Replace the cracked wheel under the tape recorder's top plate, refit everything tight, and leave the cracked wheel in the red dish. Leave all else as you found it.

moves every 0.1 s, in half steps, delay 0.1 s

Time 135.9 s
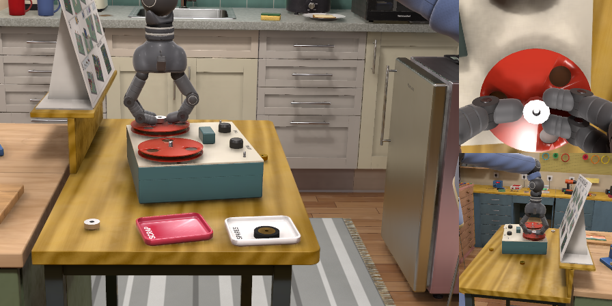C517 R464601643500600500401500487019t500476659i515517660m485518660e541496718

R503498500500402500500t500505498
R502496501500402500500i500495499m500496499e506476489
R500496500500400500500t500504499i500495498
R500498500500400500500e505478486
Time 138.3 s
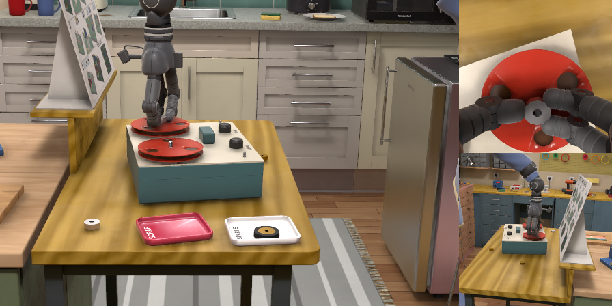C517 R464601642500600501508499600015t500479658i515517659m485517659e553459688

R504498498500400500500e503490482
R504498498499402502500e498500499
R504498498500424500500e496506505
R502498497500460500500
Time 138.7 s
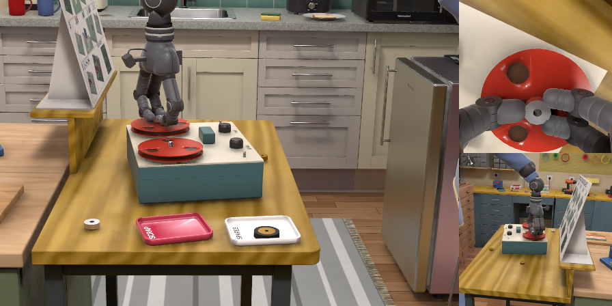C517 R464601642500600500439500580015t500479658i515517659m485517659e554455683

R502498497
hold
Ri500497499m500497499
R502498497500502500500t500502499i500498499m500498499
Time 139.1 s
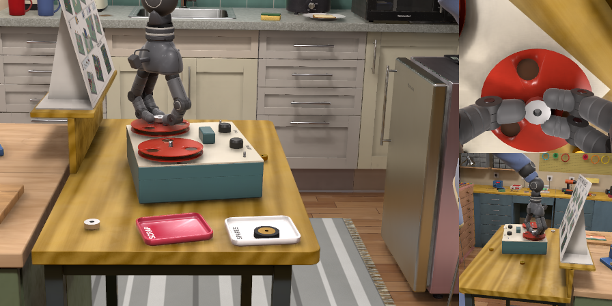C517 R464601642500600500426500568015t500479658i515517659m485517659e554455683

R502498497500504500500t500499500i500499500m500499500e490514513
R501498498500508500500t500498500i500501500m500501500e489520521
R501498498500508500500t500497500i500503500m500503500e487522523
R501498496500530500500t500496500i500504500m500504500e484534538
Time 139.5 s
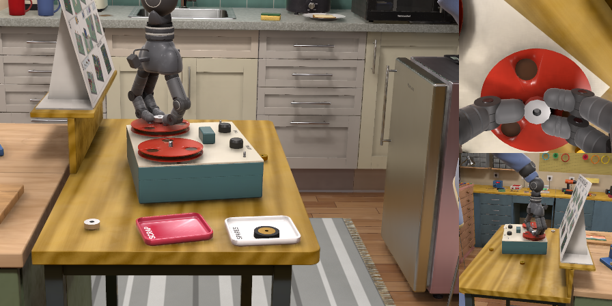C517 R464601642500600500429500570018t500477658i515518660m485518660e554457686

R501498496502568501500i500504500m500504500
R500498497502598501500t500498500m500503500
R498496496500608500500i500502500m500503500
R497496498500608500500i500502500m500502500
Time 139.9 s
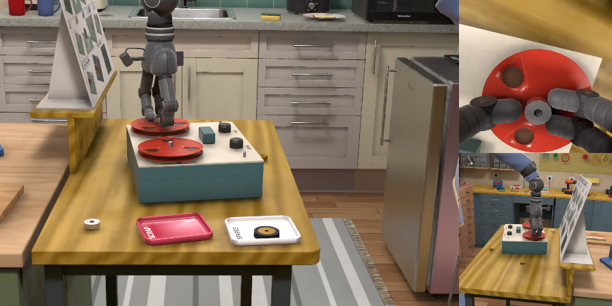C517 R464601642500600500473500596025t500474658i515522660m485522660e551463694

R498496499501606498500
R500498497501604498500
R500498497502604501500e483536525
R500498500502604501500
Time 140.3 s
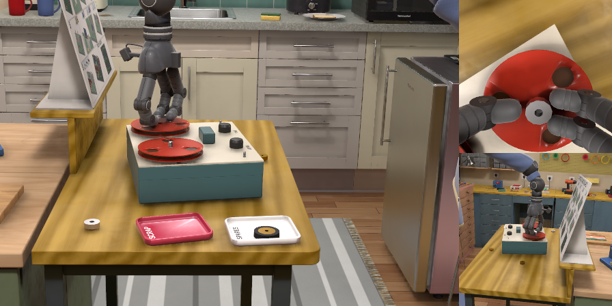C517 R463601642500600500548500588027t500474658i515524660m485524660e548471701

R500496500500602500500
R500498500500604500500e486538522
R500498500500604500500
R501498498500604500500
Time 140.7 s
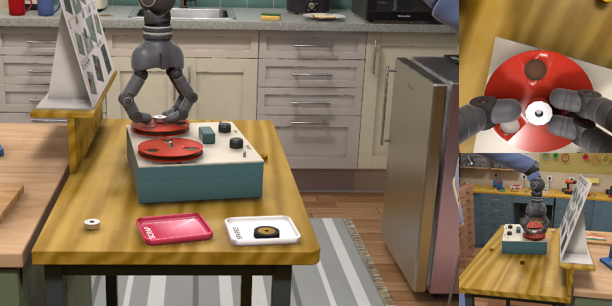C517 R463601642500600500595500531027t500474658i515524660m485524660e546478707

R502498501500602500500e488532516
R503498500501602498500
R504496498501604498500
R503498500502604501500
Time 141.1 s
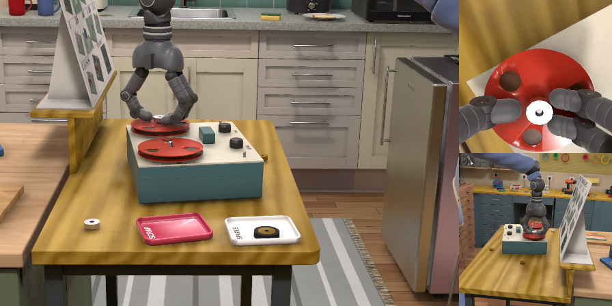C517 R463601643500600499591500458027t500474658i515524660m485524660e545484711

R503498500502604501500e491532515
R503498500500604500500
R504498498500602500500e491526511
R504498498500600500500
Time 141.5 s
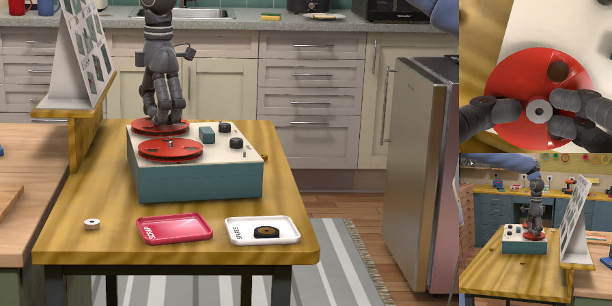C517 R463601643500600500537500407027t500474658i515524660m485524660e543490715

R505496496500598500500
R504498498500598500500e490530510
R502498497500598500500
R504498495500598500500e491524505
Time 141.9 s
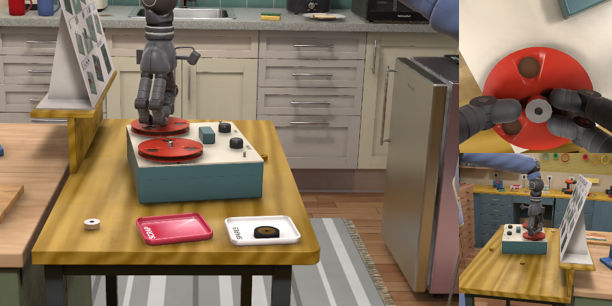C517 R464601643500600500467500406027t500474658i515524660m485524660e542495718

R504498495500598500500
R504496495500596500500e499496494
R504498495500592500500e500490493
R504496495500594500500
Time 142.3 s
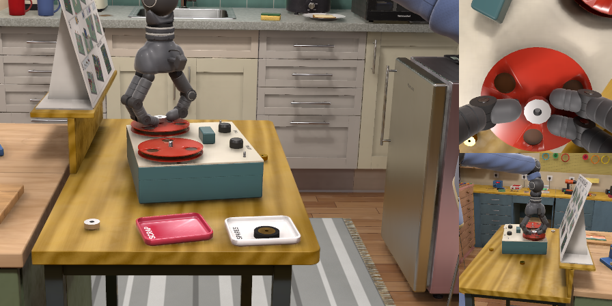C517 R464601643500600500414500449027t500474658i515524660m485524660e541498718

R502500497500596500500e491524505
R501500498500574500500
R501498496500536500500
hold
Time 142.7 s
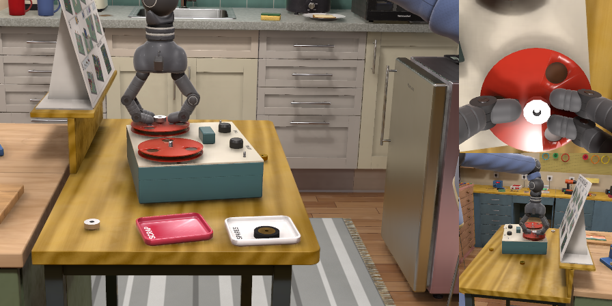C517 R464601643500600500400500505027t500474658i515524660m485524660e541499719

hold
Rt500502501
R501498498500496500500t500506500i500496500m500496500e499494494
R501496498500494500500e503482490
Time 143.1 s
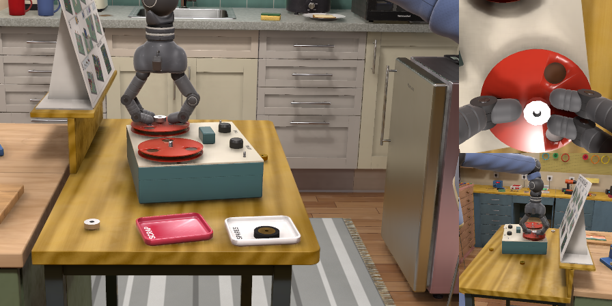C517 R464601642500600500400500506026t500475659i515524660m485524660e541500719

R504496498502492501500i500496500m500496500e505478491
R501496498502492501500t500498500i500496500m500496500e503484492
R501498498500492500500i500496500m500499500e498500499
R501498498500488500500i500496500m500501500e495514504
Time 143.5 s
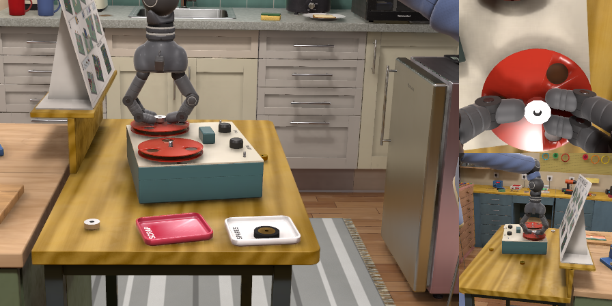C517 R464601642500600500400500500019t500477659i515519660m485519660e542495717

R503498500500456500500t500501500i500501500m500500501
R503498500500422500500t500503499i500499499m500498499
R502496501500406500500t500505498i500498499m500496499e505482491
R500498500500402500500t500506498i500495498m500496498
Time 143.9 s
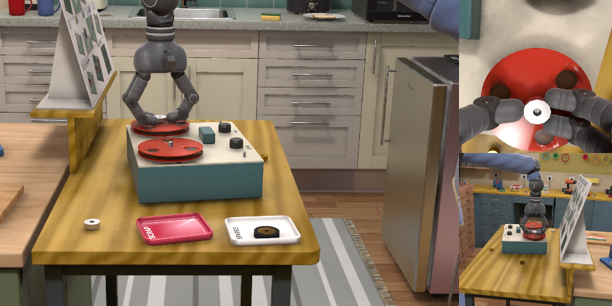C517 R464601643500600500407500462019t500477658i515519660m485519660e542495717

R500496500500402500500t500505498e504478488
R500496500500400500500t500505498i500494498m500496499
R500496500500400500500m500496499e504476485
R498498499500398500500
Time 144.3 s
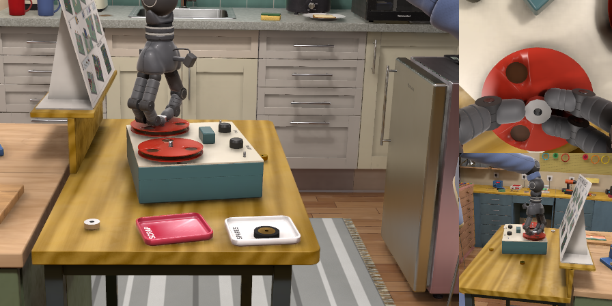C517 R464601643500600500455500411016t500479658i515518660m485518659e543490715

R498496499500398500500e505476484
R498498499500398500500
R498498499500396500500e506474479
R500498497500396500500
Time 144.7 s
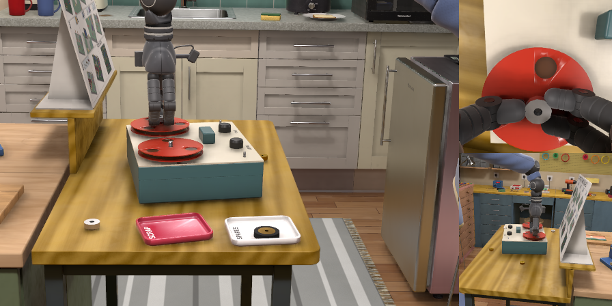C517 R464601643500600500527500404016t500479658i515518660m485517660e545485712

R500498497500396500500e504472478
R500498497500396500500
R500496497500396500500e505472476
R500498497500398500500
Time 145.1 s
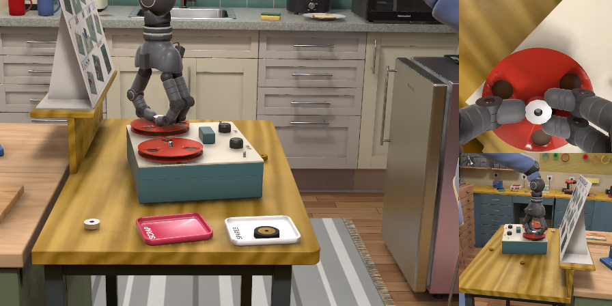C517 R463601643500600500586500448016t500479658i515518660m485517660e546478707

R500498497499398502500e508472473
R500498497499394502500
R501498496500392500500
R501498496500392500500e507470465
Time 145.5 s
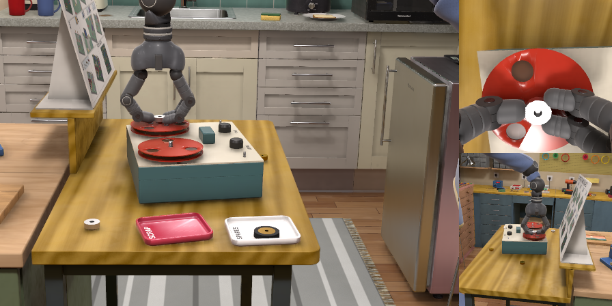C517 R463601642500600500598500521016t500480658i515518660m485518660e548471702

R501498496500392500500
R501496496499392502500
R502498497499390502500e508470463
R502498497500390500500
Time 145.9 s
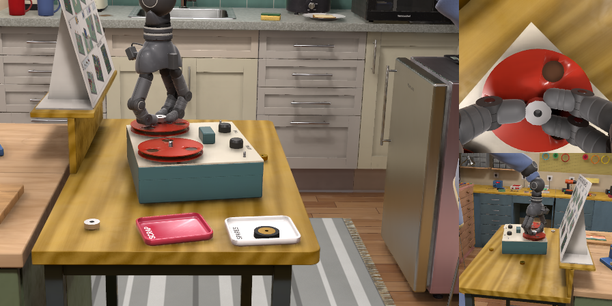C517 R464601642500600500554500584015t500480658i515517660m485518660e551464694

R502498497500392500500
R502498497498396499500
R504496498498398499500
R504498498500400500500e501488478
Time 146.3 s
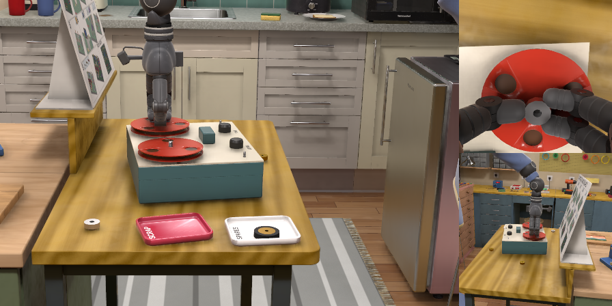C517 R464601642501600500480500598015t500479658i515517660m485517660e553457686

R504498498499402502500e498498496
R504498498500424500500e498504503
R504498498500462500500
R502498497
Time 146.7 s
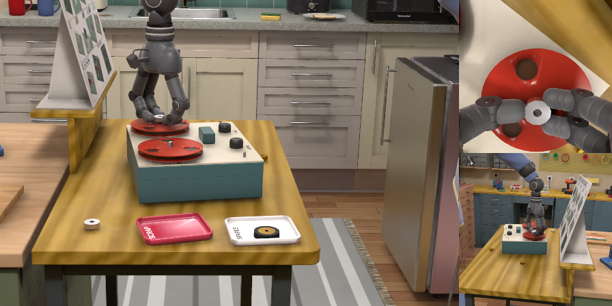C517 R464601642500600500428500569015t500479658i515517660m485517660e554455683

R502498497500498500500
Rt500502499i500497498m500498499
Rt500503499i500496498
R502498497500502500500t500502499i500498499m500499499
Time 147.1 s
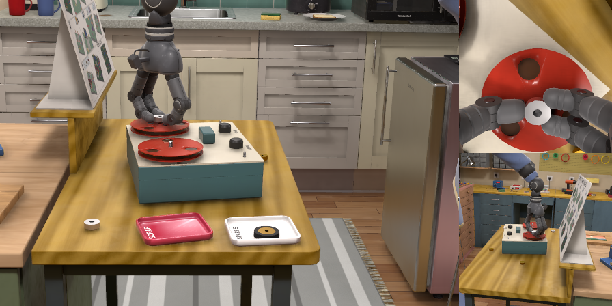C517 R464601642500600500426500568016t500479658i515517659m485517660e554455683

R501498498500506500500t500501500i500499500m500499500e491516515
R501498498500508500500t500498500i500501500m500501500e489520524
R501498498500508500500t500497500i500503500m500502500e489522524
R501498496500528500500t500496500i500504500m500504500e484534538
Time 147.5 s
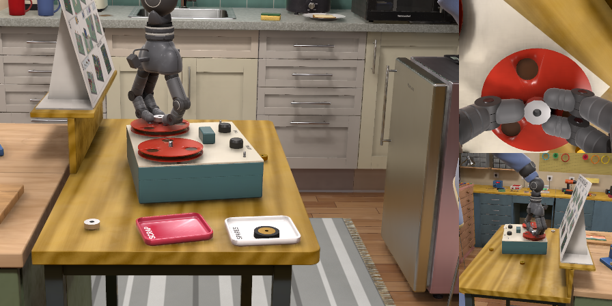C517 R464601642500600500429500571018t500478658i515518660m485518660e554457686

R501498496502568501500i500504500m500504500
R500496497502598501500m500503500
R498496496500608500500i500503500m500503500
R497496498500608500500m500502500
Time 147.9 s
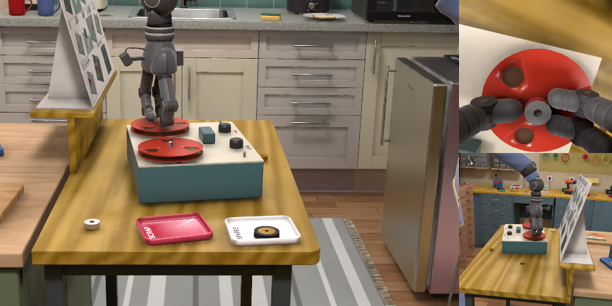C517 R464601642500600500473500596025t500475658i515522660m485522660e551463694

R498498499500606500500
R500498497501604498500
R500496497501602498500e484534521
R498498499502604501500
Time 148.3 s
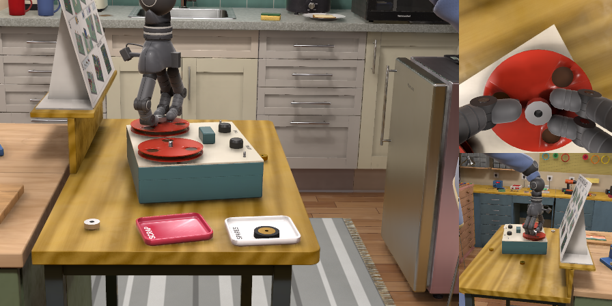C517 R463601642501600500548500588027t500474658i515524660m485524660e549471702

R500496500502604501500
R502498501500604500500e485538523
R500498500500602500500
R501498498500604500500
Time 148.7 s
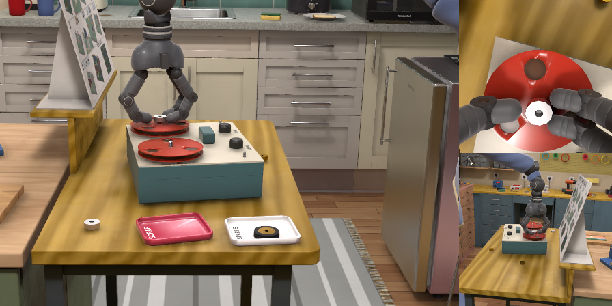C517 R463600643500600500595500531027t500474658i515524660m485524660e547478707

R501498498500604500500e487534517
R503498500501604498500
R503498500501602498500
R503498500502604501500e491532515
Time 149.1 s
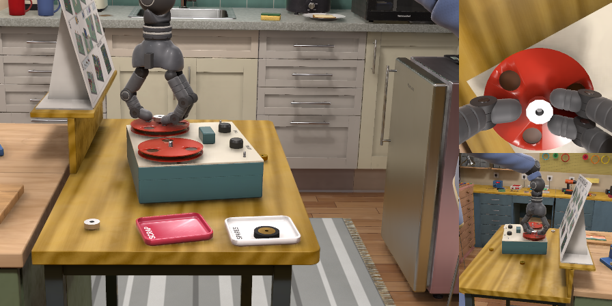C517 R463601643500600500591500458027t500474658i515524660m485524660e545484711

R503498500502604501500
R504496498500602500500
R504498498500602500500e490532513
R504498498500600500500
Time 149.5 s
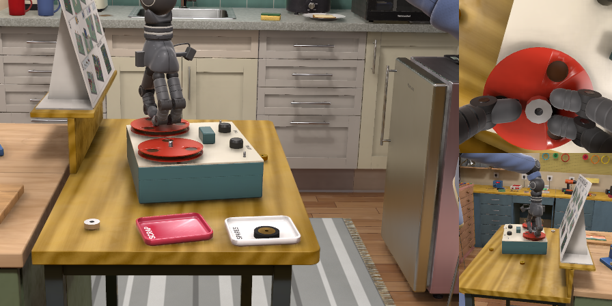C517 R463601643500600500538500407027t500474658i515524660m485524660e543490715

R504498498500600500500e493524510
R504498498500598500500
R504496498500598500500
R505498496500598500500
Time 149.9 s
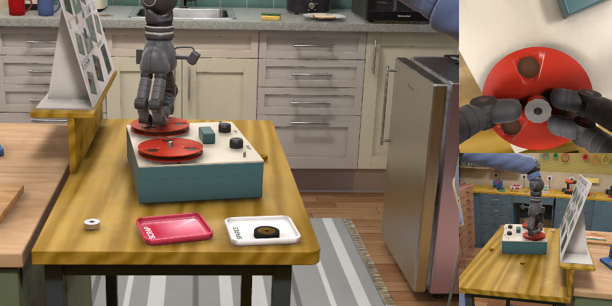C517 R464601643500600500467500406027t500474658i515524660m485524660e542495717

R504498495500598500500e492522504
R502498494500596500500e499492492
R504498495501592498500e499488492
R504496495500594500500
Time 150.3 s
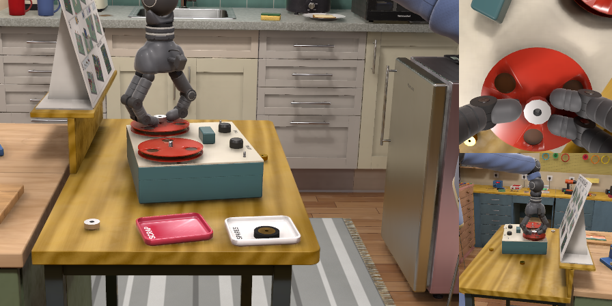C517 R464601643500600500414500449027t500474658i515524660m485524660e541498718

R502498497500596500500e492524507
R501500498500574500500
hold
R501498496502508501500
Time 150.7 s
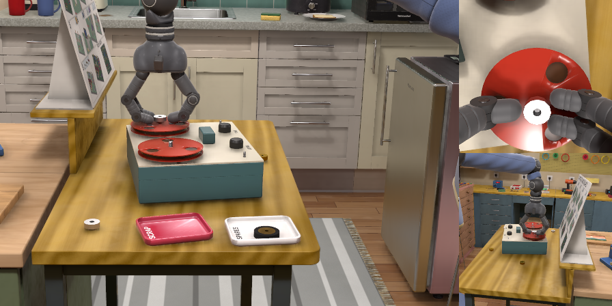C517 R464601643500600500400500505027t500474658i515524660m485524660e541499719

hold
R502498497500500500500
Rt500502500
R501496498500498500500t500506500i500495500m500495500e501496498
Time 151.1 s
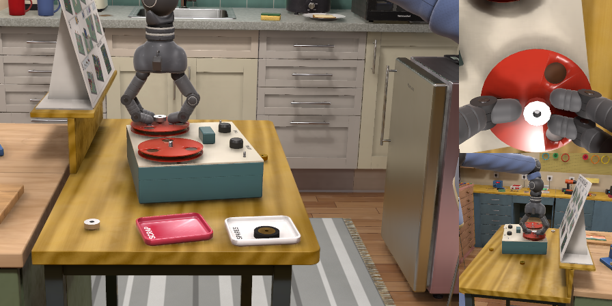C517 R464601642500600500400500506027t500474658i515524660m485524660e540500719

R502496497500494500500e502486494
R502496497500494500500e503482492
R501496498500494500500t500498500i500495500m500495500e505482494
R501496498500492500500i500495500m500501500e502492497
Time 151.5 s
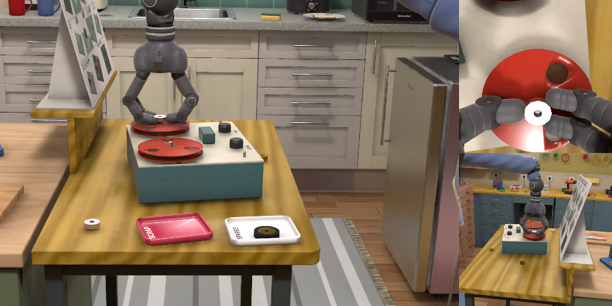C517 R465601642500600500400500502018t500479659i515519660m485520660e541497718

R501496498500492500500i500495500m500501500e498508503
R501498498500470500500t500502499i500500499m500499499e498510503
R503498500500434500500t500504498i500499498m500496498
R503498500500410500500t500506498i500497498m500495498
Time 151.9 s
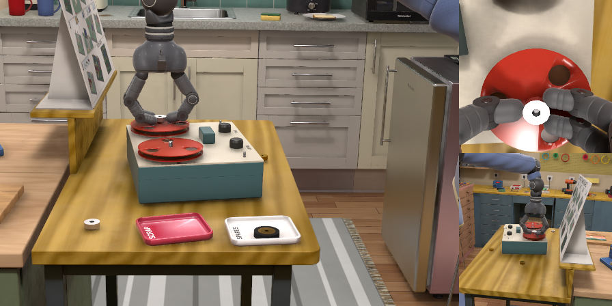C517 R464601643500600500401500485019t500477658i515517660m485519660e542496717

R502496501500402500500i500496498e505480491
R500496500500402500500t500505498i500495498m500496499
R500496500500402500500m500496499e504476485
R500498500500400500500
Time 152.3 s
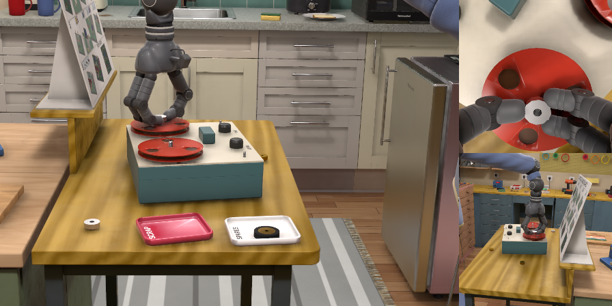C517 R464601643500600500434500425016t500479658i515517660m485517659e543492716

R500496500500398500500
R498498499500398500500e505478486
R498498499500398500500
R498496499500398500500e506472482
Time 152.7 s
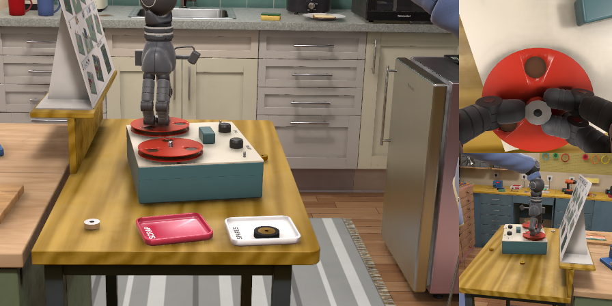C517 R464601643500600500502500400015t500479658i515517660m485517659e544487713

R498498499500396500500
R500498497500396500500e506472479
R500498497500398500500
R498496496499398502500e507472478
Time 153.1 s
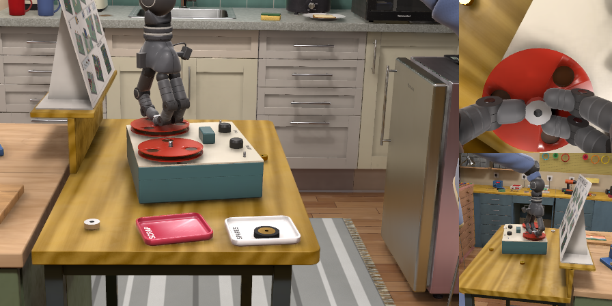C517 R463601643500600500569500428015t500480658i515517660m485517659e546480709

R498496496499396502500
R500496497500396500500
R500496497500396500500e506472469
R501498496500394500500
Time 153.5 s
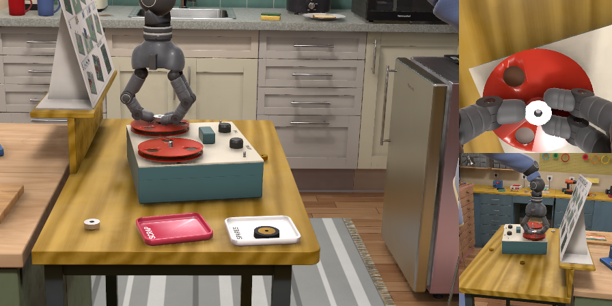C517 R463601643500600500600500495015t500480658i515517660m485518660e548474704

R501496496500392500500
R501496496500392500500e506470466
R502496497500392500500
R504498495500392500500e509468462
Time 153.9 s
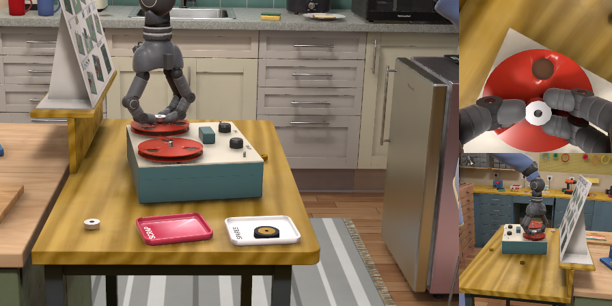C517 R463601642500600500575500566015t500480658i515517660m485518660e550467697

R504498495498392499500
R504496495498390499500
R504496498499394502500e509472462
R504496498499398502500
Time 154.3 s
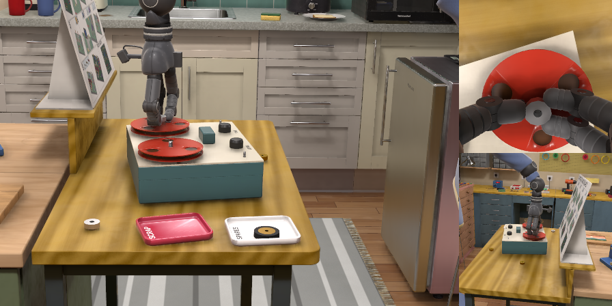C517 R464601642501600500506500600015t500480658i515517660m485517660e552460689

R504496498500400500500e504486475
R504498498500402500500e499500492
R503498500500410500500e496506505
R503496500500444500500
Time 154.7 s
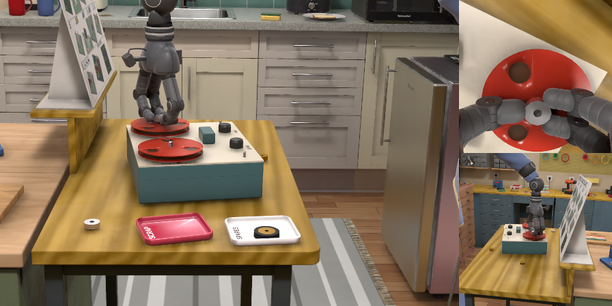C517 R464601642500600500439500579015t500480658i515517660m485517660e554455683

R502494497e492512517
R502492497e492518524
R501490498e492518524
R502490497e494514518
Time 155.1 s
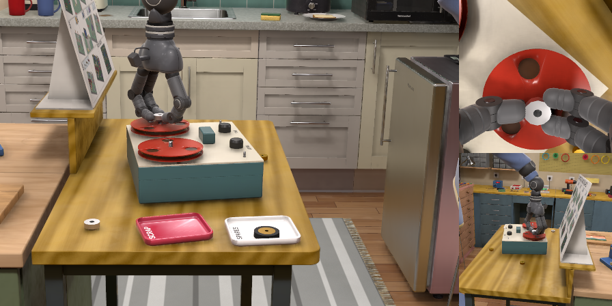C517 R464600642500600500427500568015t500480658i515517660m485517660e554456686

R502488497e493512515
R502492497500500500500
R501494498
Rt500503499m500496498
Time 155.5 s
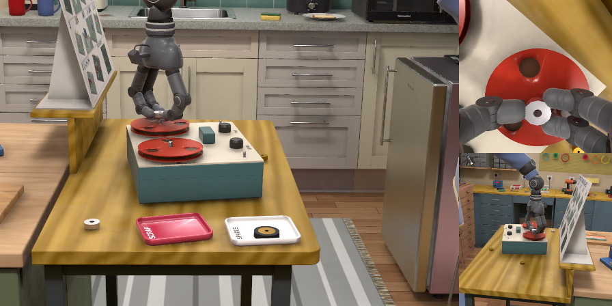C517 R464599642500600500427500568015t500480658i515517660m485517660e554458689

hold
R502492497
R502470497500506500500e499514522
R506448489500516500500e499524544
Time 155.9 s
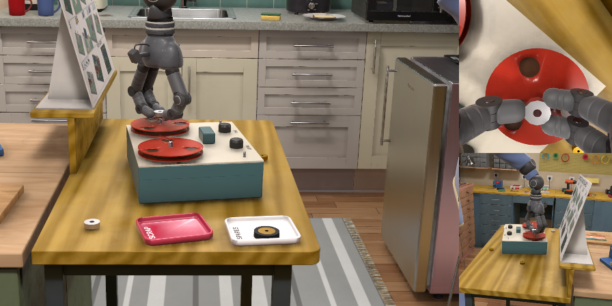C517 R464598642500600500427500568015t500479658i515517660m485517659e554458689

R527444465500540500500e500524543
R549454437501562498500e499512522
R565474416501572498500e494510505
R569488407501574498500e488510499
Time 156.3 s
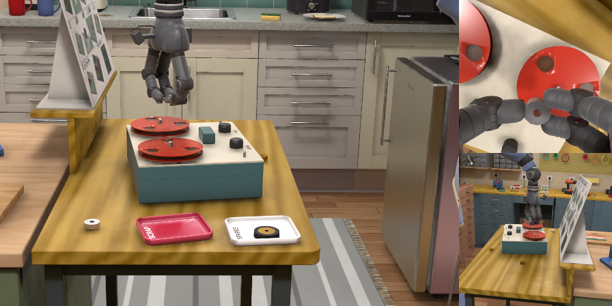C517 R471588634500600500453500588015t500479658i515517660m485517659e555461697

R572498406501574498500
R571498408500574500500
R571500408500574500500
R571498408498576499500
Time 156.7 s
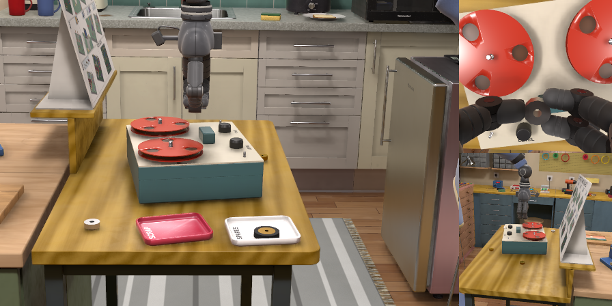C517 R486587615499600500505500600015t500479658i515517660m485517659e553462696

R572498406498576499500e477514475
R571498408498574499500
R571498408500574500500
R569504410500574500500
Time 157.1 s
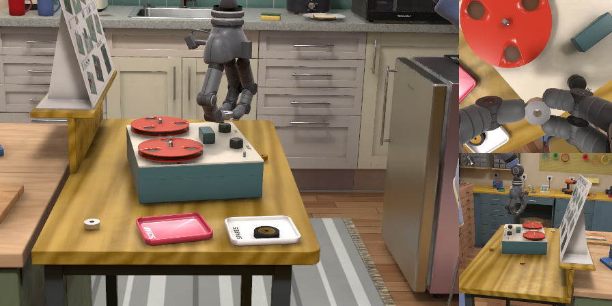C517 R500587595499600500556500583015t500479658i515516659m485517659e549464690

R565524416498574499500e459528458
R556548427498574499500t500504498i500497499m500496498e452542461
R537578452498572499500e444562472
R518598476498562499500e443576486
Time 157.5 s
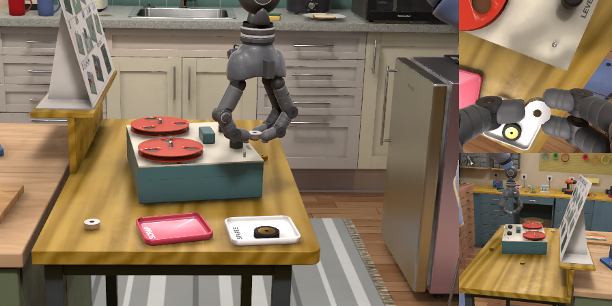C517 R513594579499600500590500543015t500479658i515516660m485517659e541469681

R505600494498538499500e449574494
R503590500e460564492
R503578500500502500500e468552493
R504564498
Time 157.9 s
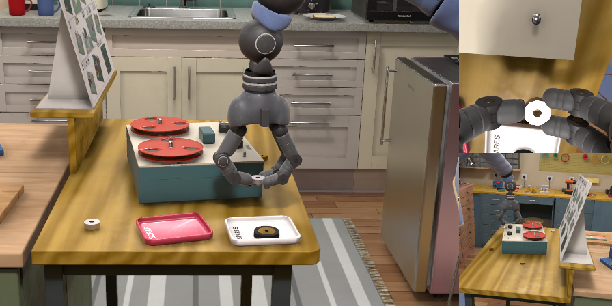C517 R514615578500600500598500521015t500479658i515517660m485517659e530483677

R502548497
R501536498
R501520498
R501510498
